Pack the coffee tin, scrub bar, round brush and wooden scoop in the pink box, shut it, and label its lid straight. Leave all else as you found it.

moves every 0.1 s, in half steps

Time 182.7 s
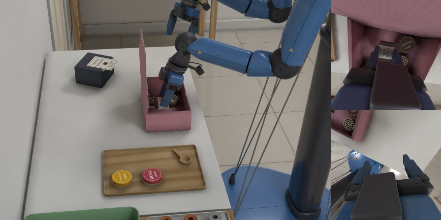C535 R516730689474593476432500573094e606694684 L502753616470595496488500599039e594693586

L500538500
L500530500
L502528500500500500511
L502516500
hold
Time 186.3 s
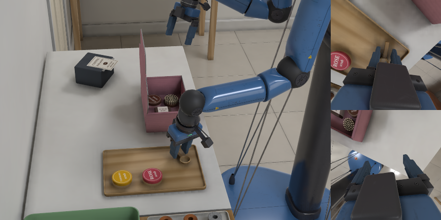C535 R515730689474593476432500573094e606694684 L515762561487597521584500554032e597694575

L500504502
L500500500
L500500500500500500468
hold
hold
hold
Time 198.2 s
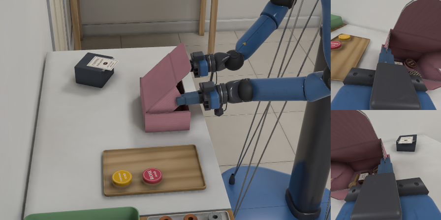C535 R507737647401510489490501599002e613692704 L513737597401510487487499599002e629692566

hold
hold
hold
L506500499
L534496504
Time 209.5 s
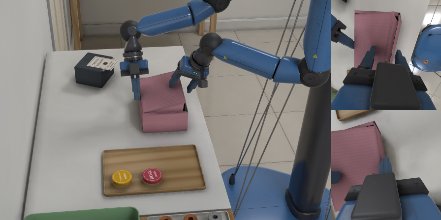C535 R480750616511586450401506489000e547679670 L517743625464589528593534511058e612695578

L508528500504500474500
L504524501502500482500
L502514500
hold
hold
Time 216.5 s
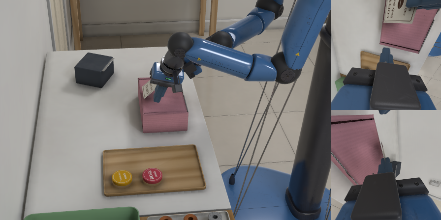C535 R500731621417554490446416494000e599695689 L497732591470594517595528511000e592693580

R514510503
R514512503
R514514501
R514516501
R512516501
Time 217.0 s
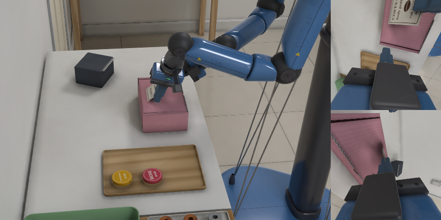C535 R504734621417554490446416494000e600695691 L497732591470594517595528511000e592693580

R510516500
R510516502 L499500506
R510516502 L491508531502500499500
R508516500 L483516562505502495500
R506518501 L479520579506502493500
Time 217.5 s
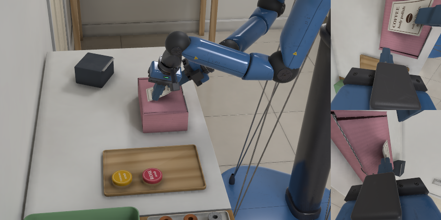C535 R507739621417554490446416494000e600695692 L495734598472594519596526511000e590693581

R506518501 L476520585507502496500
R504512501 L480522577507502496500
R504508501 L484524568505500497500
R502504500 L489526555
L494528542502500500500
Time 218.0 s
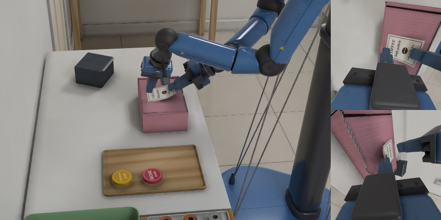C535 R508742622417554490446416494000e601695693 L490740618476594523597522511000e582690586

L496528524
L500528510
L500516502
L500504500
hold
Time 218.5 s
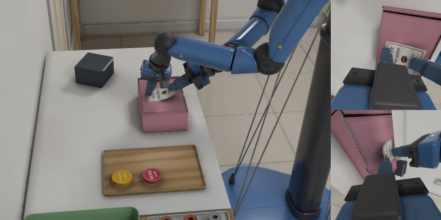C535 R508742622417554490446416494000e600695692 L490745621476594524597522511000e581690587

hold
R500500500500500500514
hold
hold
hold
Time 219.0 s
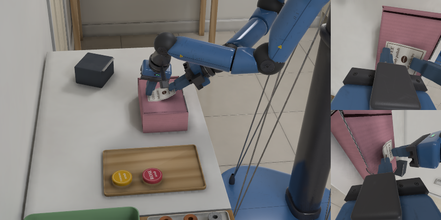C535 R508742622417554490446416494006e600695692 L490745621476594524597522511000e581690587

hold
hold
R512492501
R530482503
R542480506500496500500
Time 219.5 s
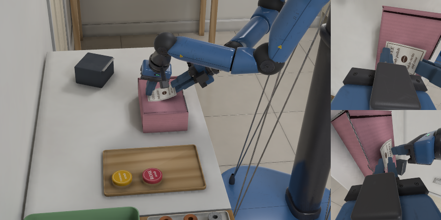C535 R512740622417554490446416493014e601694695 L490745621476594524597522511000e581690587

R546486505500492500500 L500502500
R548506505500484500500
R549530503500472500500
R541546501500468500500
R527550500500472500500
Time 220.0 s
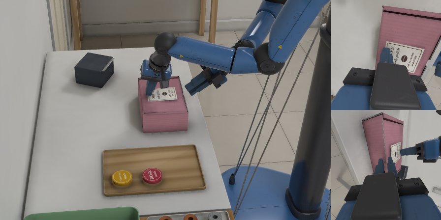C535 R524746623420554473449416482014e607692706 L490745621476594524597522511000e581690587

R508550500500480500500 L512502501
R492548498 L532504503
R486534497 L548506505500500498500
R494518501500500498500 L554506505
L554506505
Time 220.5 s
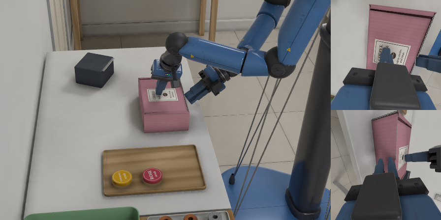C535 R524753622422553467451415479015e608692705 L500746622475594524597523511000e589692586

L552506506
L550504506
L550504506
L540504503
R499500498 L522504501
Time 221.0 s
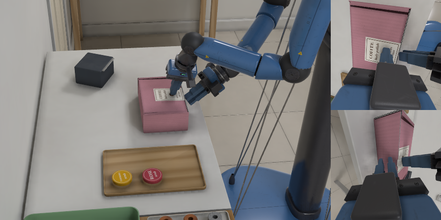C535 R523755623423554468450416479014e608692705 L511746624476594524597522511000e600694583

hold
hold
hold
R504492528 L502474500
R507484559500500500540 L501446496500500500540
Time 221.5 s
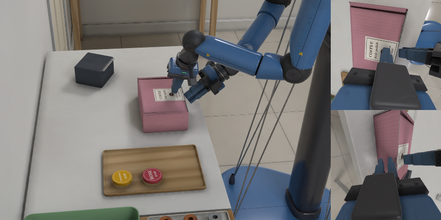C535 R524754627423555468450416479014e609692706 L512742624476594524597522511000e601695583

R503472581500500500540 L505442472498500501540
R496460585500500500540 L511452447498500501540
R494460579500500500540 L511470435497500503540
R493464566500500500540 L510484431495498503540
R490466559 L510490431495498503540
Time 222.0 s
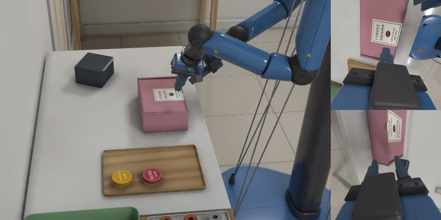C535 R523744648423555468449417479055e628686711 L514733608474594521596524511002e606695580

R491468557 L512490423495500503540
R493470556 L514490415495500503540
R495478540500500502500 L515490419495498503537
R498490518 L513490429495498503500
R499498504 L508494450
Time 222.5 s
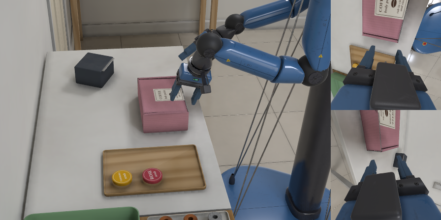C535 R521738658423554468450416479060e639683701 L518730587471594518595528511060e612695580

L503498480
hold
hold
R496500499500500498460 L499500504500500500460
R478498491499500487460 L495504521500500500460
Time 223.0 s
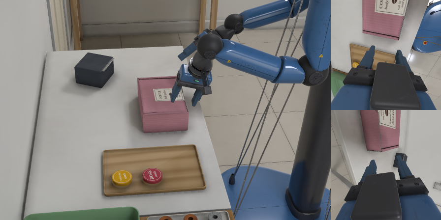C535 R521739657424556468448417479060e639683701 L518730587471594518595528511060e612695580

R455494483495500476460 L488508540502500499460
R430492473493500461500 L484512550503500497460
R414490465491498451460 L484514552503500497460
R405492459490498448469 L483514554505500497500
R408496456490498446500 L483512556505500497500
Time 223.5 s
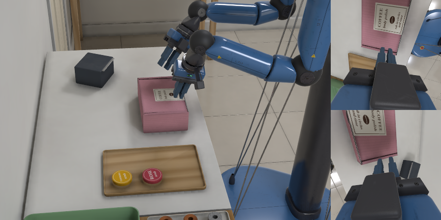C535 R501736650447576462423439484019e610694690 L514733600473594520596525512009e608695580

R412500448490498448500 L485512556
R415504441491500451500 L485510554504500499500
R425510437493500453500 L488512549505500497500
R429514436492498457500 L489512545
R446522434493498461500 L490516541502502499500
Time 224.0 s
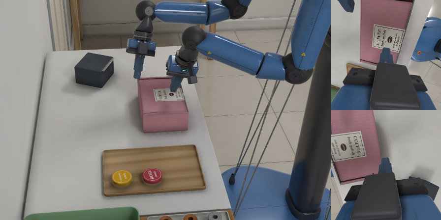C535 R477739632490588454403482487000e565689679 L510737615475594522597522512000e602695582

R469528431492500463500 L492516535
R498532432493500468500 L495518530502500499500
R517536436496500474500 L498520524
R529532456498500483500 L497520522
R532524479 L499520520
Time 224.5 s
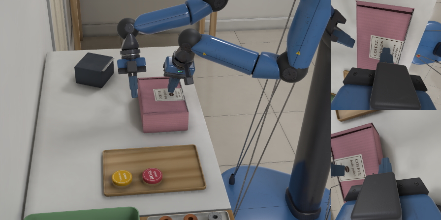C535 R479748616511586450401506487000e545678670 L508743623476594524597521512000e598694583

R522514495499500498500 L499512514
L501504506
R501500502
hold
L500500498
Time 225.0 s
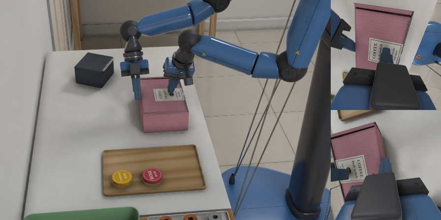C535 R481749616512585449401506487000e547679670 L508744624476594524597521512000e598694584

L499506498
L498514500
L490510500
L480502497
L474502496
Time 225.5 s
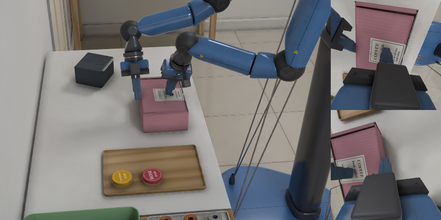C535 R481749616511586449401505487000e547679670 L506746623476594524597521512000e596694584

L472502495
L480502497
hold
hold
hold
